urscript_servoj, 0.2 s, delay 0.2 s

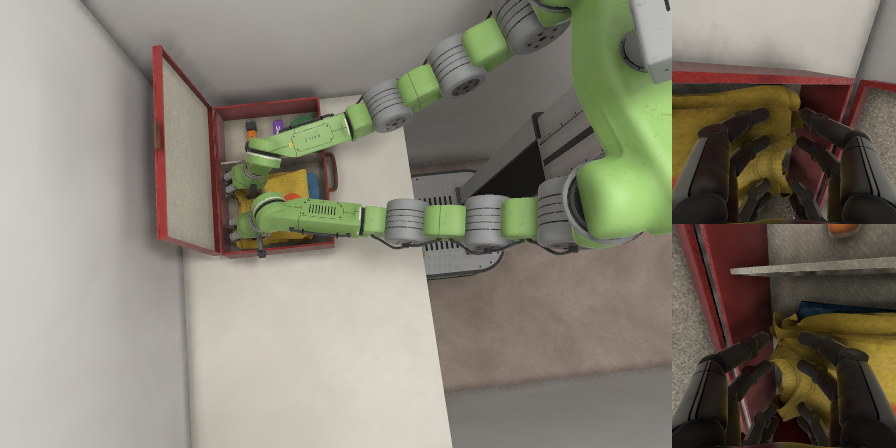R joints -14 45 4 43 156 78 -10, 750 -43 68, 43 7 -90, -90 -2 -43, 30, tips 19 -23 147, 18 23 147, -18 23 146, -18 -23 147. L joints -12 37 18 38 154 79 -7, 745 78 68, 43 -2 -90, 90 6 43, 32, tips 19 24 147, 18 -24 146, -18 -23 146, -18 23 147. Torso joints 753. Base. Camera 507 315 1257, -1 -19 -98, -99 10 -1
servoj([-0.2401, 0.7782, 0.0747, 0.7579, 2.7161, 1.3657, -0.1761]) # right
rq_move(194) # right
set_thumb([0.019, -0.023, 0.147]) # right
set_index([0.018, 0.023, 0.147]) # right
set_middle([-0.018, 0.023, 0.146]) # right
set_ring([-0.018, -0.023, 0.147]) # right
servoj([-0.2031, 0.6381, 0.3180, 0.6553, 2.6815, 1.3787, -0.1160]) # left
rq_move(191) # left
set_thumb([0.019, 0.024, 0.147]) # left
set_index([0.018, -0.024, 0.146]) # left
set_middle([-0.018, -0.023, 0.146]) # left
set_ring([-0.018, 0.023, 0.147]) # left
set_torso([0.753])
set_base([0.000, 0.000, 0.0000])

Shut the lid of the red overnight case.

servoj([-0.2447, 0.7181, 0.0915, 0.8267, 2.7129, 1.3098, -0.1406]) # right
rq_move(174) # right
set_thumb([0.019, -0.029, 0.147]) # right
set_index([0.018, 0.029, 0.147]) # right
set_middle([-0.018, 0.029, 0.146]) # right
set_ring([-0.018, -0.029, 0.147]) # right
servoj([-0.2085, 0.5830, 0.3306, 0.7159, 2.6785, 1.3135, -0.0741]) # left
rq_move(172) # left
set_thumb([0.019, 0.030, 0.147]) # left
set_index([0.018, -0.030, 0.146]) # left
set_middle([-0.018, -0.030, 0.146]) # left
set_ring([-0.018, 0.030, 0.147]) # left
